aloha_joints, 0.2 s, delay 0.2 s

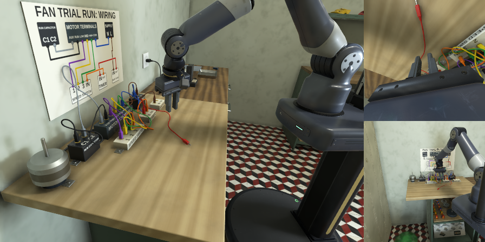R joints -2 54 70 -15 58 65, 597 -28 105, -1 -22 -98, 81 56 -14, 19. Torso joints 542. Base. Camera 649 650 388, -12 -89 -44, -99 10 6
[-0.037, 0.942, 1.219, -0.260, 1.018, 1.131, 0.17, 0.542, 0.000, 0.000, 0.000]

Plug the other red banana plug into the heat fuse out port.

[0.077, 1.052, 1.086, 0.189, 1.269, 0.853, 0.17, 0.542, 0.000, 0.000, 0.000]
